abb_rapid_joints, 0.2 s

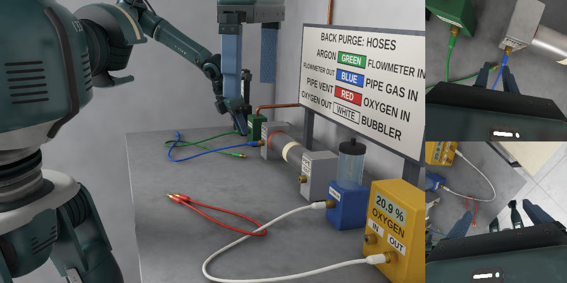R joints 118 8 -96 69 -63 98 -119, 483 -2 1201, 0 0 -100, 0 -100 0, 110. L joints 64 126 -95 120 -113 44 56, 214 603 945, 28 31 -91, 74 -68 0, 28. Torso joints 439. Base. Camera 680 -494 1288, -44 84 -31, 89 46 0
T_ROB_R: MoveAbsJ [118.1,8.0,-96.2,68.7,-63.3,98.2,-118.9], vmax, fine, tool0;
T_ROB_R: g_MoveTo 110.0;
T_ROB_L: MoveAbsJ [64.0,125.9,-94.9,120.4,-113.1,43.8,55.8], vmax, fine, tool0;
T_ROB_L: g_MoveTo 28.2;
Set_torso [439.0];
Set_base [0.0,0.0,0.0];

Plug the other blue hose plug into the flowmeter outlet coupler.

T_ROB_L: MoveAbsJ [64.6,131.7,-97.6,122.5,-116.3,46.2,67.8], vmax, fine, tool0;
